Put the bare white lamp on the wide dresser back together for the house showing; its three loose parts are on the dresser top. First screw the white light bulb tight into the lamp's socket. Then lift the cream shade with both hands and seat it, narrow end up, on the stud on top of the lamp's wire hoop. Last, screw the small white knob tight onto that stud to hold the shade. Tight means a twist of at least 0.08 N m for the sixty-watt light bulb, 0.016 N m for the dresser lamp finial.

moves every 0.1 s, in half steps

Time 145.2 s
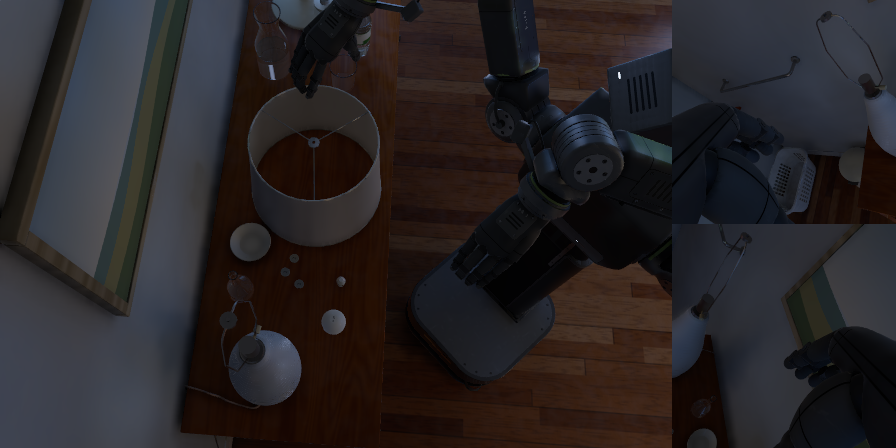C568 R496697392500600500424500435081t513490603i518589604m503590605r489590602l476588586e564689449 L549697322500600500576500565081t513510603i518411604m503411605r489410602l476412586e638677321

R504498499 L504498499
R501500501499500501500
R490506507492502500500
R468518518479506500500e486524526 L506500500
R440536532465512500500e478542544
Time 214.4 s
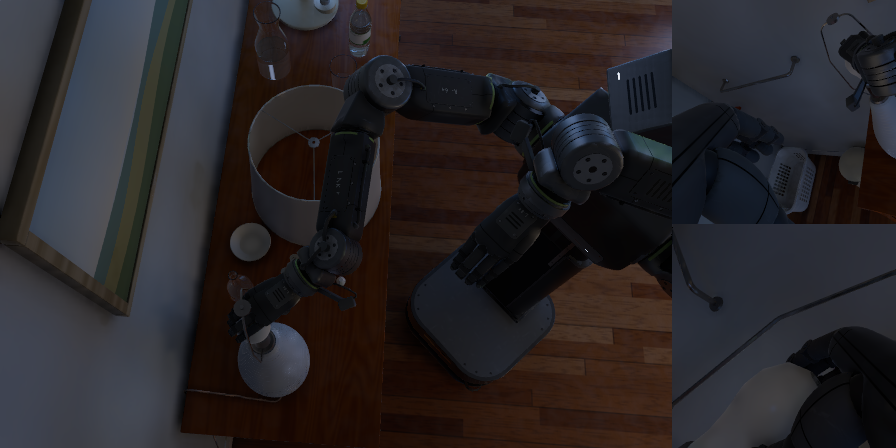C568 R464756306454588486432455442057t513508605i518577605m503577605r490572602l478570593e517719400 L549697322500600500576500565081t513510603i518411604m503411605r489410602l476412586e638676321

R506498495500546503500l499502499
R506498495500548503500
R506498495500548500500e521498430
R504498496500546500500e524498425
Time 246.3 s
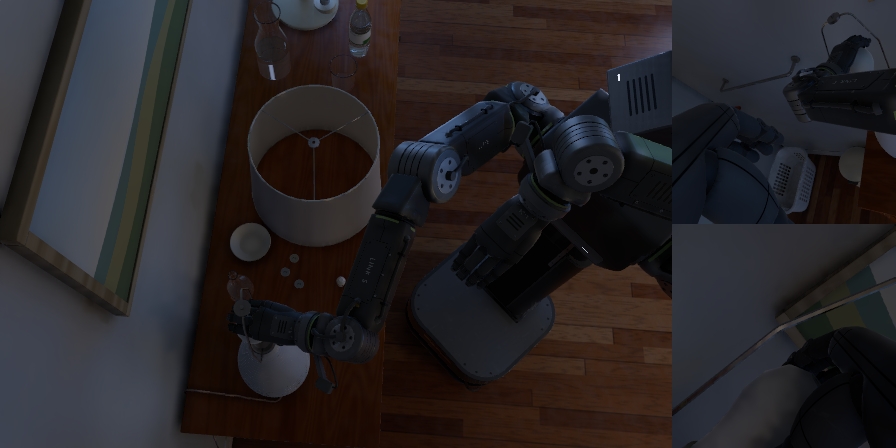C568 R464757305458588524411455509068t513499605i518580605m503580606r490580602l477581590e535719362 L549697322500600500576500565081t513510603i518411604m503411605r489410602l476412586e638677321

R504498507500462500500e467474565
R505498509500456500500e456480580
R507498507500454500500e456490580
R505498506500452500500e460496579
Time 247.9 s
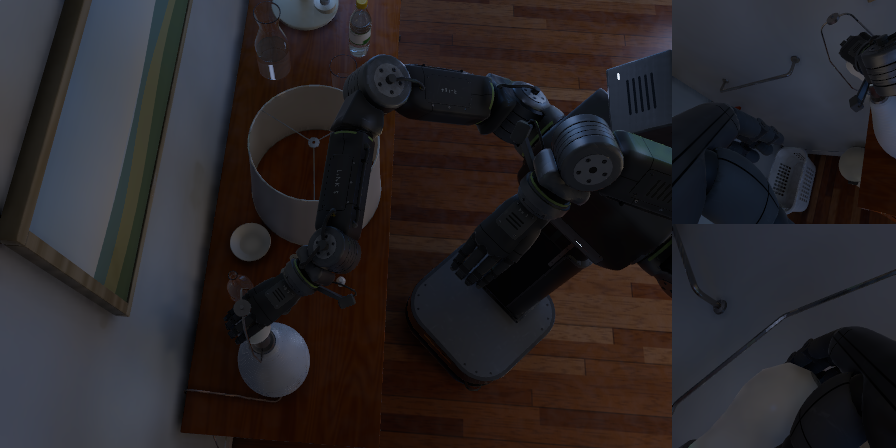C568 R464757306455588484435455439068t513499605i518580605m503580606r490580602l477581590e516720401 L549697322500600500576500565081t513510603i518411604m503411605r489410602l476412586e638677321

hold
Rt500502500i500496501m500498500r500498500l500498501
Rt500504500i500493501m500495500r500495500l500496502
Rt500504500i500494500l500496502
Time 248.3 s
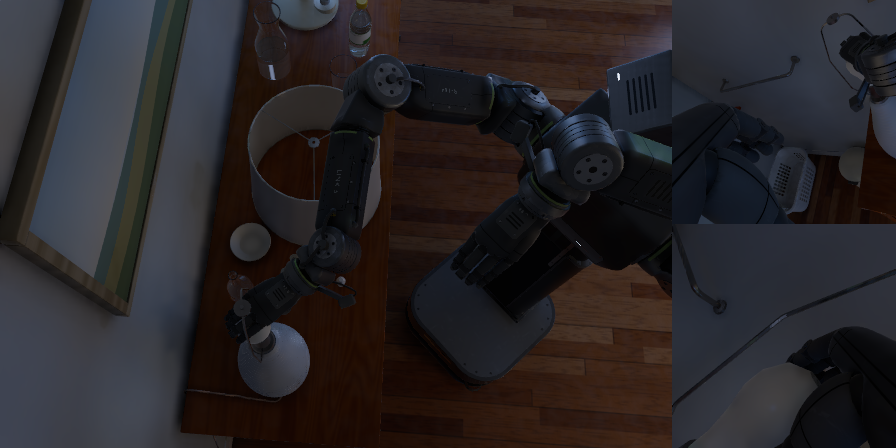C568 R464757306455588484435455439065t513501605i518578606m503578606r490578602l477579590e516720402 L549697322500600500576500565081t513510603i518411604m503411605r489410602l476412586e638677321

Rt500504500i500501500m500495500r500495500l500496501
Rt500504500m500501500r500496500l500496501
Rt500504500
Rt500502500i500497500m500499500r500498500
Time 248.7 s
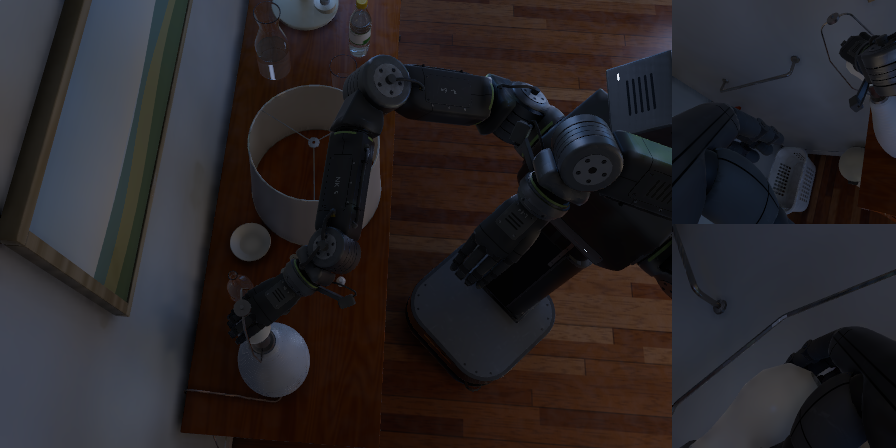C568 R464757306455588484435455439061t513505605i518579605m503578606r490572602l478571593e516720402 L549697322500600500576500565081t513510603i518411604m503411605r489410602l476412586e638677321

Rt500506500i500493500m500496499
Rt500511499i499491500m500494499
Rt500512500
R506498500501502501500t501513499i500491500m500494500r500497500l499500499
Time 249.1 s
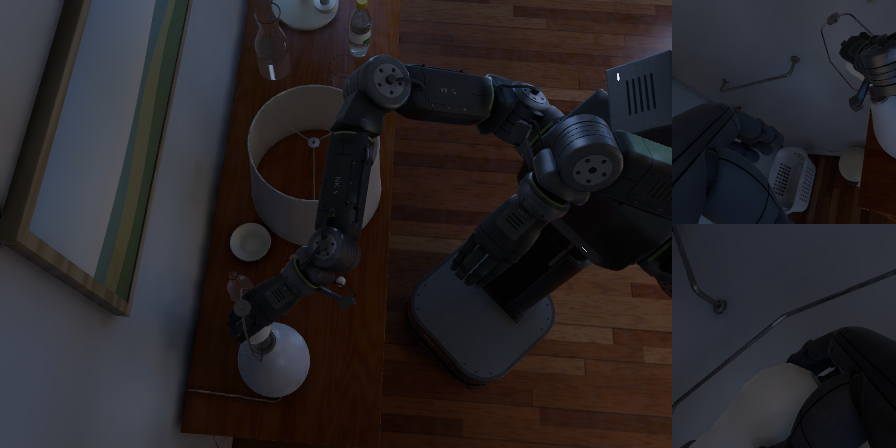C568 R464757306455588484435455439057t513507605i518577605m503576605r490572602l478571593e516720401 L549697322500600500576500565081t513510603i518411604m503411605r489410602l476412586e638677321

R506498500501516501500t501513499l499500499
R506498497500532500500r500498500l499500499
R506498495499542501500i499490500l499502498
R506498495499546501500
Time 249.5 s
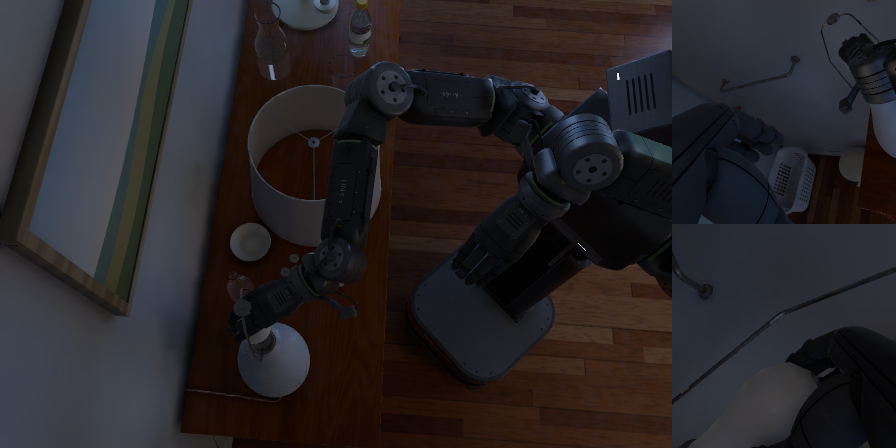C568 R464757306453588491426455449057t513507605i518576605m503576605r489571602l477569593e517719396 L549697322500600500576500565081t513510603i518411604m503411605r489410602l476412586e638677321

R506498495501548501500
R506498495501548501500e522496426
R506498495501548501500e525500423
R504498496499548501500e527504422
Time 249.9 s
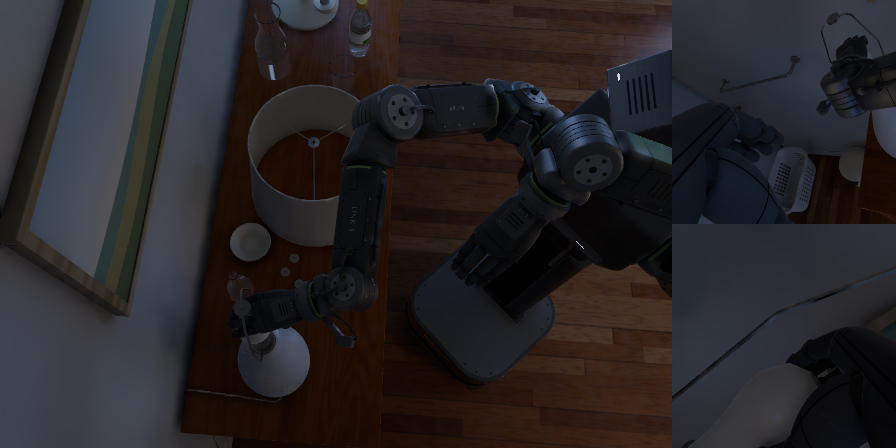C568 R464757306452588505415455472057t513507604i518576605m503576605r489570602l477570591e521719385 L549697322500600500576500565081t513510603i518411604m503411605r489410602l476412586e638676321

R504498496500548500500e534506418
R504498496501546501500e543502416
R504498496501536501500e541502426
R504498496500526503500e537500442
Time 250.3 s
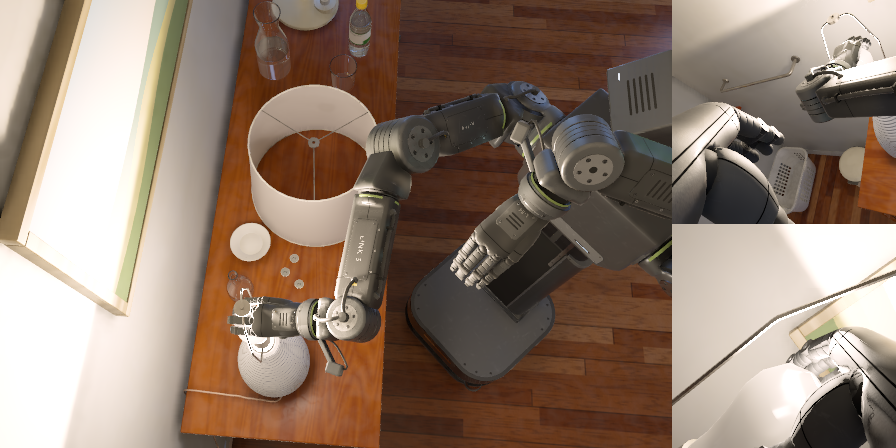C568 R464757305455588518411455496056t512507604i518576605m503576605r489570602l477571591e527719371 L549697322500600500576500565081t513510603i518411604m503411605r489410602l476412586e638676321

R504498499501520501500e531504453
R504498499500516500500e529504458
R504498499500516500500e528506459
R504498499499514501500t501510500i500493501m500496500
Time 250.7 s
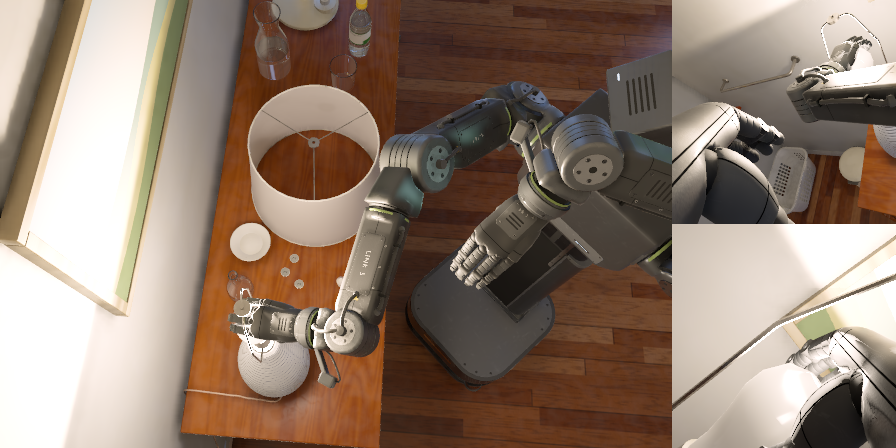C568 R464757305458588523411456506056t512507604i518576605m503576605r489570602l477571591e532719365 L549697322500600500576500565081t513510603i518411604m503411605r489410602l476412586e638677321

R504498499500510503500t500503500i500498500m500499500e518508473
Rt500499500i500501500m500501500r500501500
Rt500499500i500501500m500501500r500502500l500502500
Rt500498500i500502500m500502500r500502500l500503500
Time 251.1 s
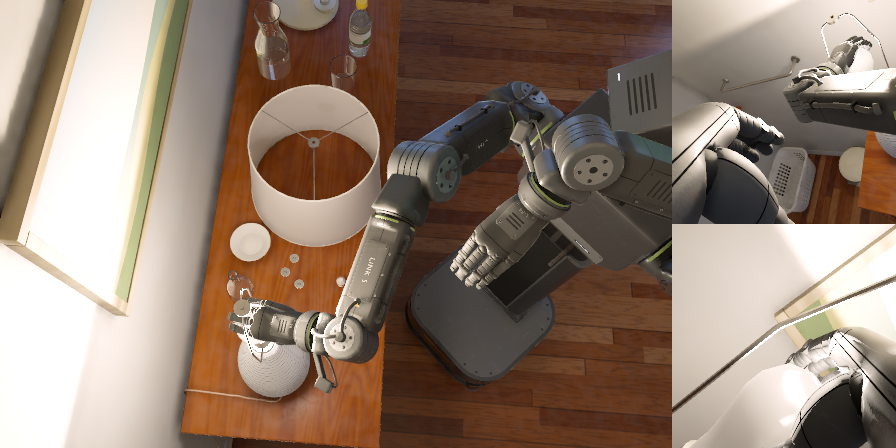C568 R464757305458587525411455510060t512505604i518578605m503577605r489571602l476571591e535719362 L549697322500600500576500565081t513510603i518411604m503411605r489410602l476412586e638677321

R504498502500500500500t501498500i500502500m500502500r500503500l500503500
Rt501494500i500504500m500504500r500506500l501503500
R504498502i500502500r500507500l501506499
Ri499500500m500501500
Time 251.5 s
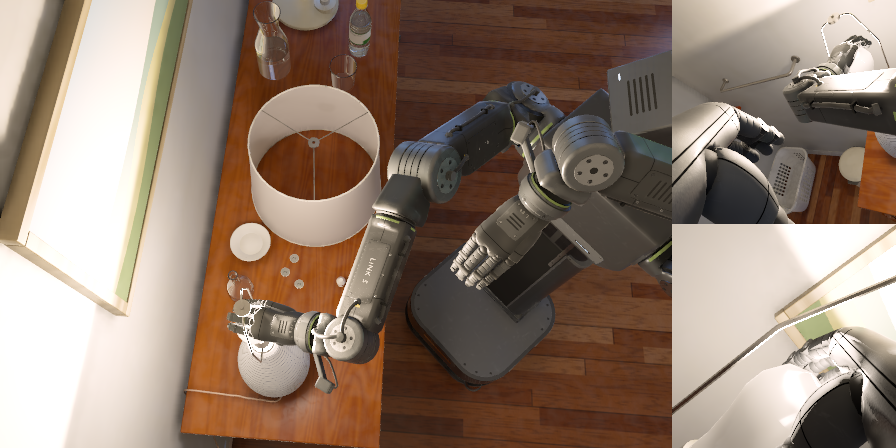C568 R464757305458587525411455510069t513500605i518581605m503581605r489578602l477578591e535719362 L549697322500600500576500565081t513510603i518411604m503411605r489410602l476412586e638677321

Rm500499500l500504498
R503498503500498500500i500499500
R503498503500484500500
R504498504500468500500e473478551
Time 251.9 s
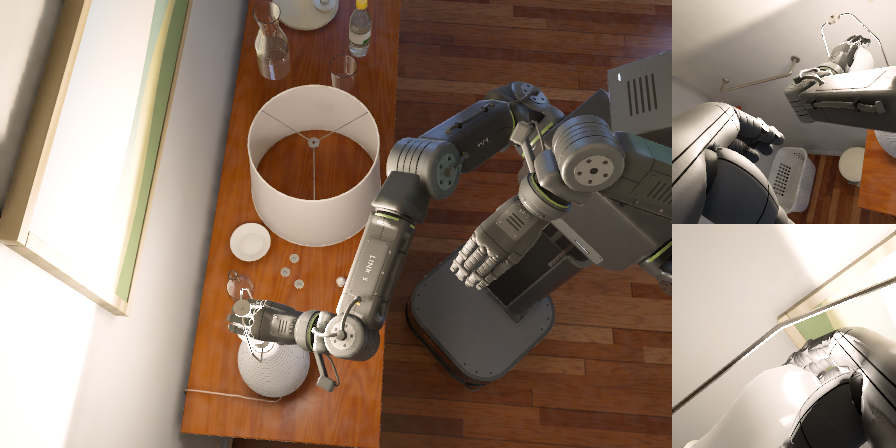C568 R464757305457587523411455505068t513499604i518580605m503580605r489580602l477580589e534718363 L549697322500600500576500565081t513510603i518411604m503411605r489410602l476412586e638677321

R504498507500458500500e459478574
R505498509500454500500e456484580
R505498509499452499500e460488579
R505500506499452499500e460502579
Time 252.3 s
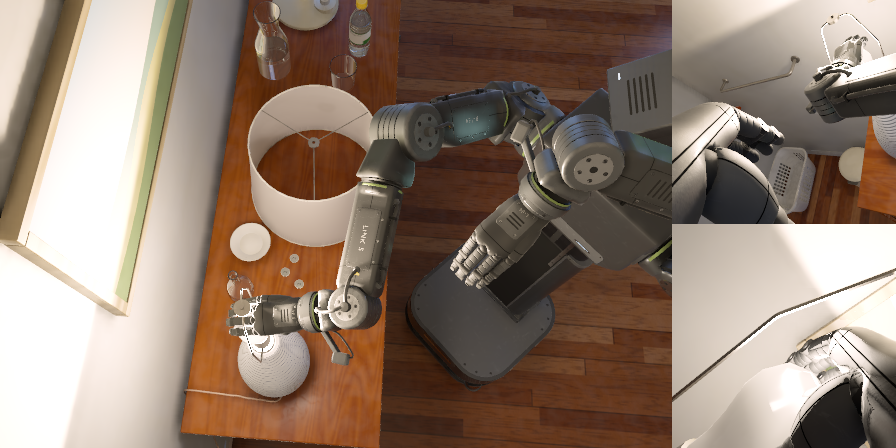C568 R464757306452587510413455480068t513499604i518580605m503580605r489580602l477580589e527714376 L549697322500600500576500565081t513510603i518411604m503411605r489410602l476412586e638676321

R504498504499452499500e456518580
R504498504499454499500e453532580
R503498506499452501500
R501498507499452501500
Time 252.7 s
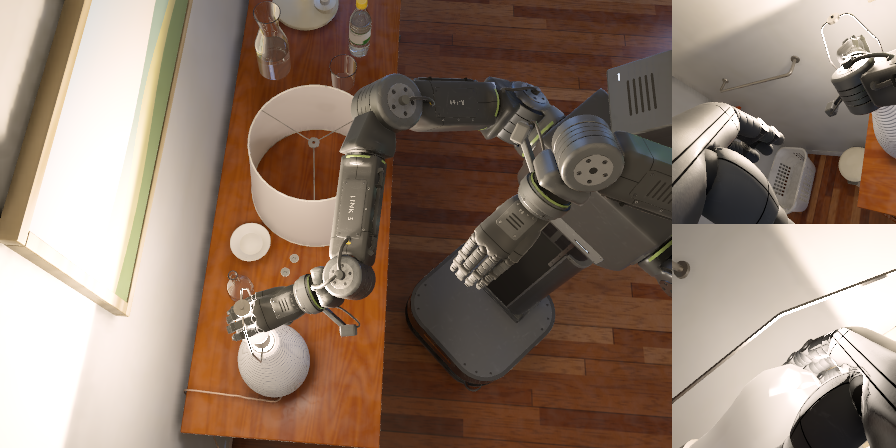C568 R464757306452587496422455456068t513499604i518580605m503580605r489580602l477580589e520717390 L549697322500600500576500565081t513510603i518411604m503411605r489410602l476412586e638677321

R501498507499452501500
R503498506499456499500
R503498503499470499500
R504498502500484500500
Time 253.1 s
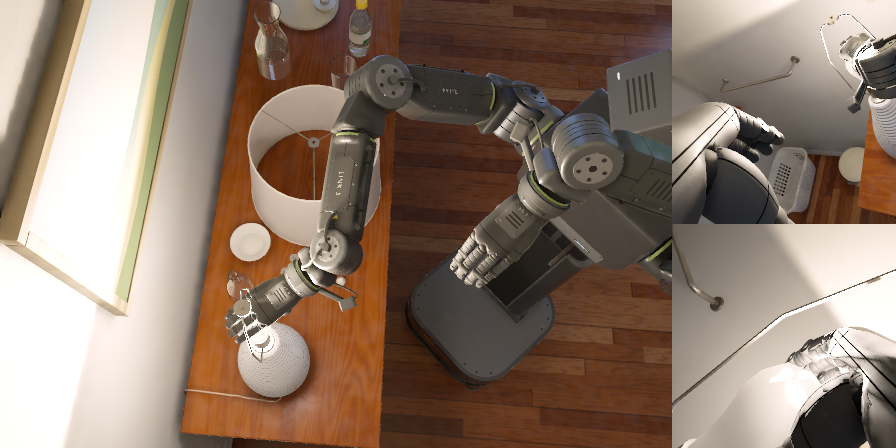C568 R464757306454587484434455440068t513499604i518580605m503580605r489580602l477580589e517719400 L549697323500600500576500565081t513510603i518411604m503411605r489410602l476412586e638677321

R503498500
Rt500503500i500496500m500498500r500498500l500493503
Rt500505500i500494500m500495500r500496500
Rt500505500i500494500r500496500l500494502
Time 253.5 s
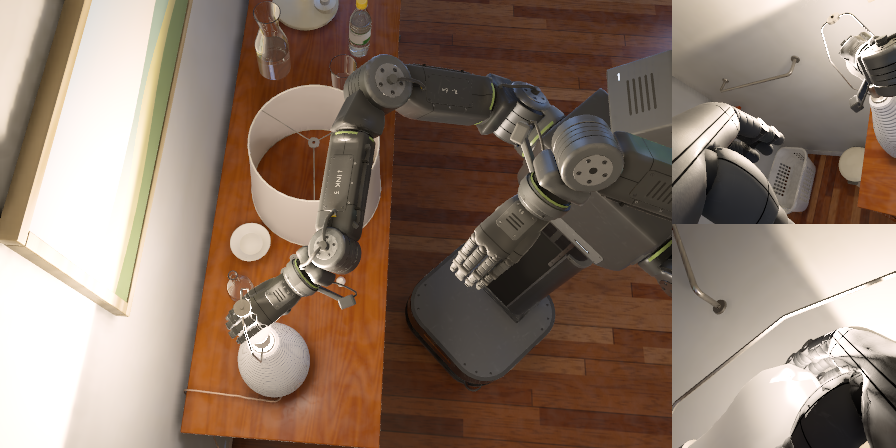C568 R464757306454587484435455439062t513502604i518577605m503577605r489577602l477575592e517720401 L549697322500600500576500565081t513510603i518411604m503411605r489410602l476412586e638677321

Rt500505500i500499500m500495500r500495500
Rt500501500i500498500m501500500r500494500l500499500
Rt500506501i500495501m500499500
Rt500511500i499492501m500497500
Rt500513500i499491501
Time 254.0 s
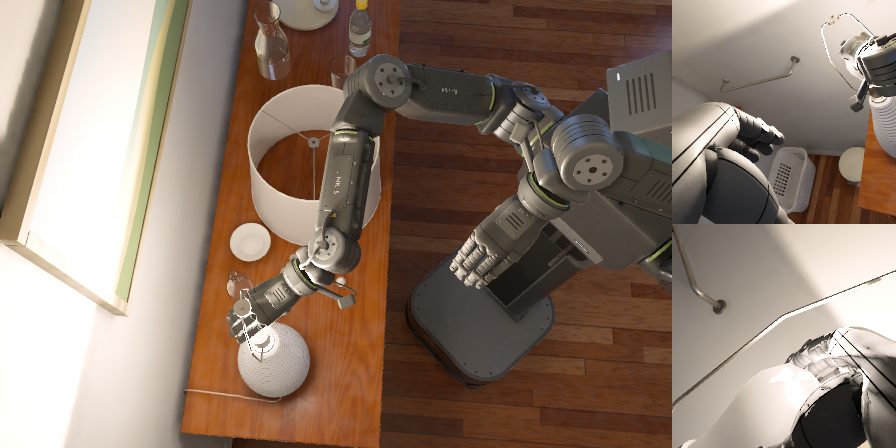C568 R464757306454587484435455439058t513506605i518576605m503577606r489571602l477573592e517720401 L549697322500600500576500565081t513510603i518411604m503411605r489410602l476412586e638677321

R506498500500502500500i499491500m500496499
R504498499500516500500i500490500m500495499l500499500
R506498497500532500500
R504498496500542500500
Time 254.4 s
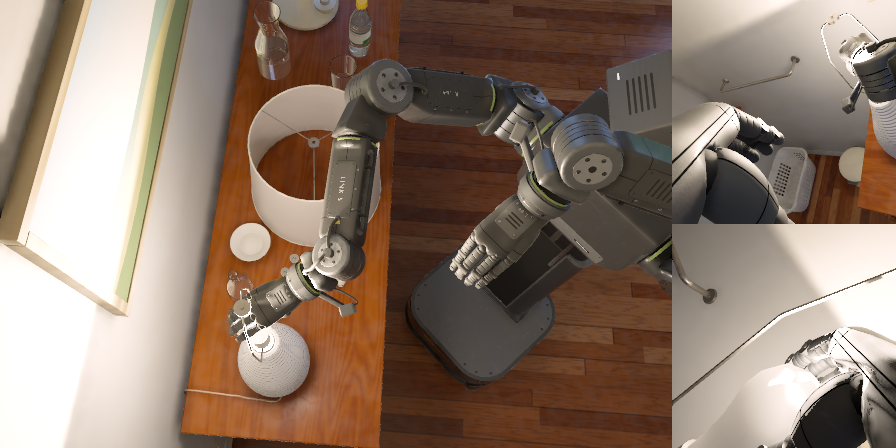C568 R464757306453588489428455447057t513507605i518576605m503576605r489571602l477572592e517719399 L549697322500600500576500565081t513510603i518411604m503411605r489410602l476412586e638677321

R506500495500546500500
R506500495499548501500
R504500496500548503500
R504500496501548501500
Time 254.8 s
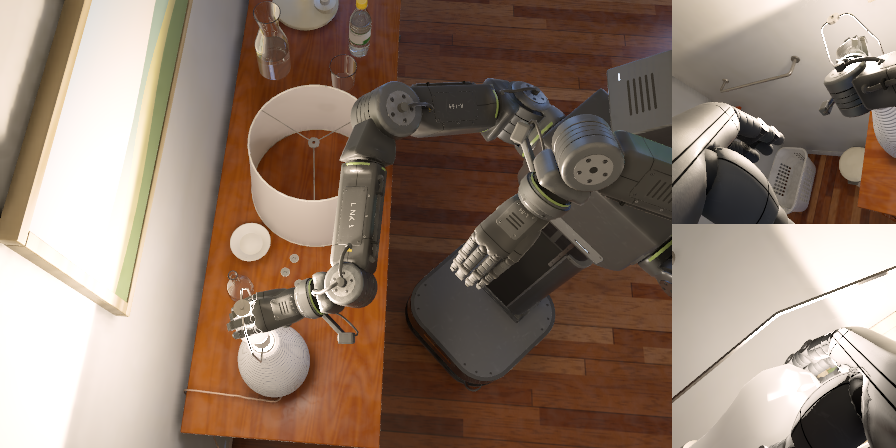C568 R464757306452588503416455469057t512506605i518576605m503576605r489571602l477572592e520719388 L549697322500600500576500565081t513510603i518411604m503411605r489410602l476412586e638677321

R504498496501546501500
R504500496500536500500e525504438
R504500499500526500500
R504498499500518500500t502512499i499491500r500498500e520498463
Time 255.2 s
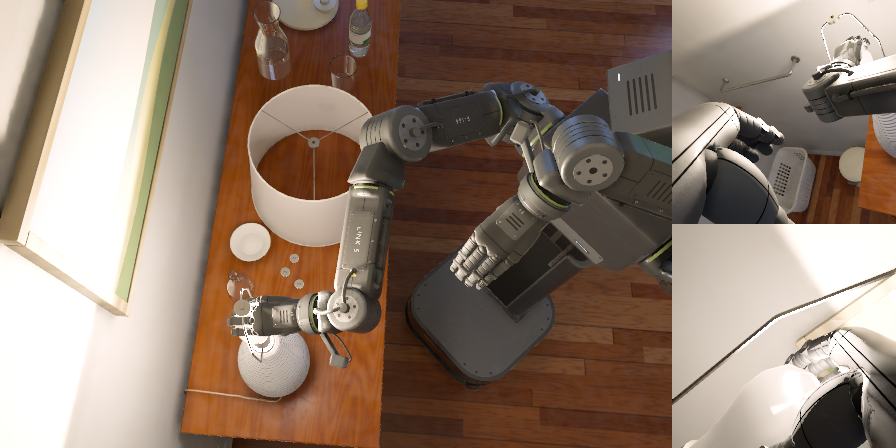C568 R464757305454588513411455488057t512507605i518576605m503577605r489571602l477572592e524719377 L549697322500600500576500565081t513510603i518411604m503411605r489410602l476412586e638677321

R504498499501516501500
R504498499501516501500e520500466
R503500500501518501500e523500460
R503500497500526500500e540498440
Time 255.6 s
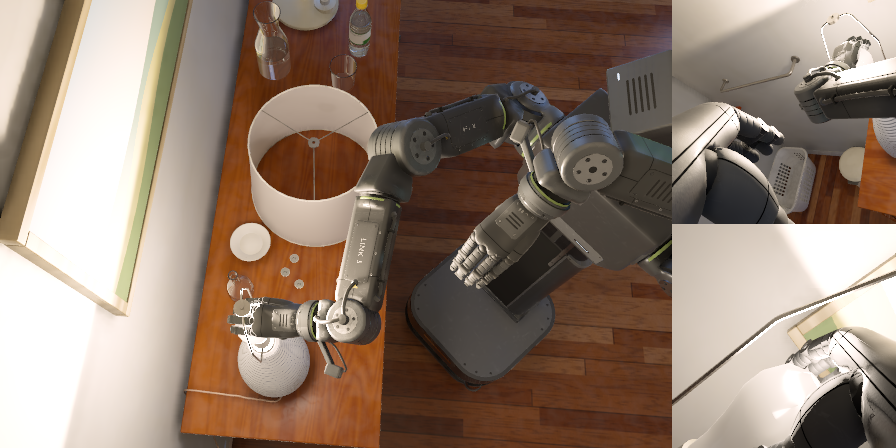C568 R464757305456588519411455497057t513507605i518576605m503576605r489570602l477572592e527719372 L549697322500600500576500565081t513510603i518411604m503411605r489410602l476412586e638677321

R503500497500534500500t501509500i499493500m501497500e554506422
R503498497499528501500t500503500i500498500m500499500r500499500
Rt500499500i500501500m500501500r500501500
R503498500t500499500i500501500m500501500r500502500l500502500
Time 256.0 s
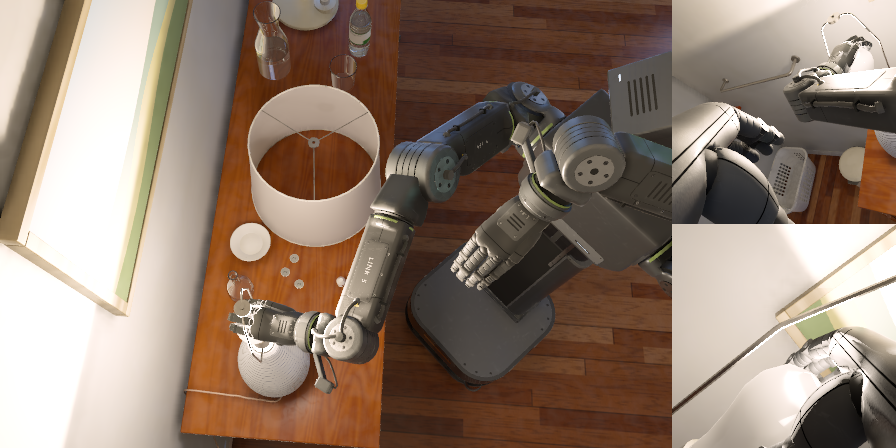C568 R464757305459588524411455510059t513506605i518578605m503578605r489571602l477572592e534720362 L549697322500600500576500565081t513510603i518411604m503411605r489410602l476412586e638677321

Rt500498500i500501500m500502500r500502500
Rt500497500i500502500m500502500r500503500l500503500
Rt500496500i500503500m500503500r500504500l500503499
Rt500495500m500501500r500505500l500504499
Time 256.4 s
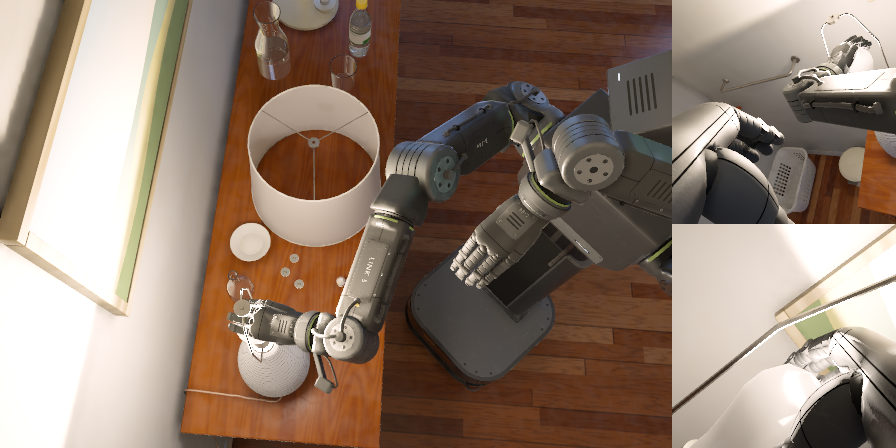C568 R464757305458588524411455510065t513502605i518580605m503580605r489575602l477576591e534719362 L549697322500600500576500565081t513510603i518411604m503411605r489410602l476412586e638677321

Ri500501500r501506500l500505498
Ri500499500m500499500
R503498503500498500500
R504498504500484500500
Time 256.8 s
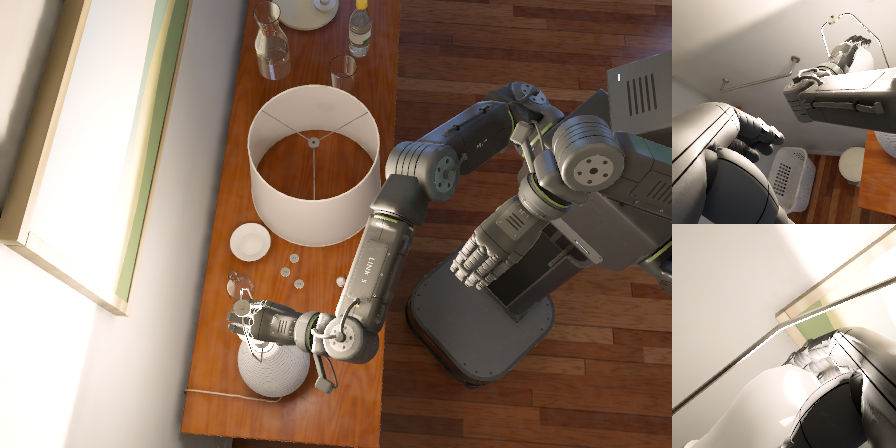C568 R464757305458588524411455509068t513499605i518580605m503580605r490580602l477580590e534719362 L549697322500600500576500565081t513510603i518411604m503411605r489410602l476412586e638677321

R505498506500468500500
R505498506500458500500e465474569
R507498507500454500500e461482576
R504498507500452500500e460492579
